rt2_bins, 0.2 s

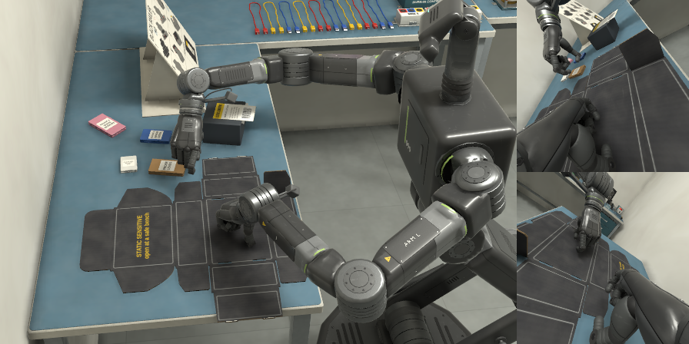R 598 -179 56, 2 9 -100, 22 97 9, 29, tips 16 16 107, 16 77 107, 6 44 74, -10 40 66, -22 39 60. L 500 22 -1, 1 0 -100, -43 90 0, 29, tips 16 -16 107, 16 -77 107, 6 -43 74, -10 -40 66, -22 -39 60. Base. Camera 615 1183 1175, -10 -76 -64, -99 12 1

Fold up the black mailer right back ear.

0 145 132 107 128 128 126 177 128 128 128 128 128 128 128 128 128 128 128 128 128 128 128 128 128 128 128 128 128 168 128 128 128 128 128 128 128 128 128 128 128 128 128 128 128 128 128 128
